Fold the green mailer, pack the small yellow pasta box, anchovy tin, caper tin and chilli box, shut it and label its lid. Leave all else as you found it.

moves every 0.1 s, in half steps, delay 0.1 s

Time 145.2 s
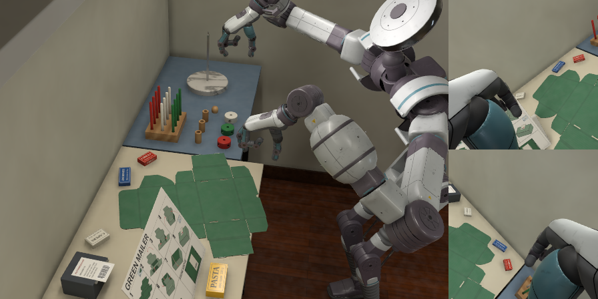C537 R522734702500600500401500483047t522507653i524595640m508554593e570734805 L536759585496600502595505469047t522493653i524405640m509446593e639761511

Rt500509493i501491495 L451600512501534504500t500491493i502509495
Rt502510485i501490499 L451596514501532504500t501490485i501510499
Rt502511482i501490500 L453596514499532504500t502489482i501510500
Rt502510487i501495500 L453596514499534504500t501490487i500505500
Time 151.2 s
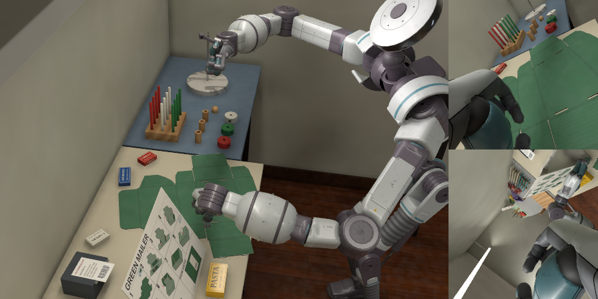C537 R497720667485427433489569428008t524538633i526578635m508554593e577750814 L496836596491599510533512406008t524462634i527422636m508446593e613797538

R391602530483530422500e497518495
R399624533487532421500
R409634535490532419500
R416642538490532419500
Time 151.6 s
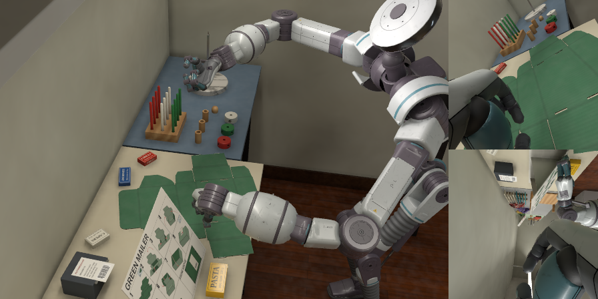C537 R473745674434445449510561422008t524538633i526578635m508554593e577755813 L496836596491599510533512406008t524462634i527422636m508446593e613797538

R422646539492532419500e490522486
R430650541494532420500
R438648540493532422500e482524477
R449642538495534422500e477532470
